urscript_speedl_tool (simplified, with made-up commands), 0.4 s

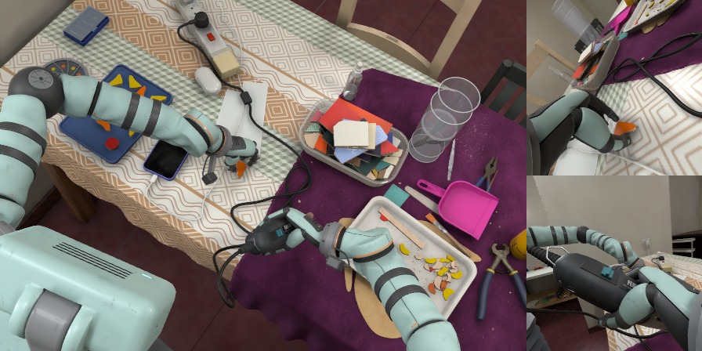R 63 1000 360, -84 48 -26, -37 -16 92, 14, tips 7 15 106, 21 47 104, 4 34 92. L 28 1143 580, 0 100 -1, -93 0 -38, 16, tips 12 -19 105, 13 -60 106, 5 -36 63. Base. Camera 1155, 6 90 44, 100 -7 0

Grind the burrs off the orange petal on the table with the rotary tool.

right: speedl(in_tool([0.000, 0.000, 0.000, 0.00, 0.00, 0.00]), a=5)
right: rq_move(254)
right: set_thumb([0.000, 0.000, 0.000])
right: set_index([0.000, 0.000, 0.000])
right: set_middle([0.000, 0.000, 0.000])
left: speedl(in_tool([0.000, 0.000, 0.000, 0.00, 0.00, 0.00]), a=5)
left: rq_move(255)
left: set_thumb([0.001, -0.016, 0.001])
left: set_index([0.001, 0.018, -0.001])
left: set_middle([0.000, 0.000, 0.000])
set_base([0.000, 0.000, 0.000])
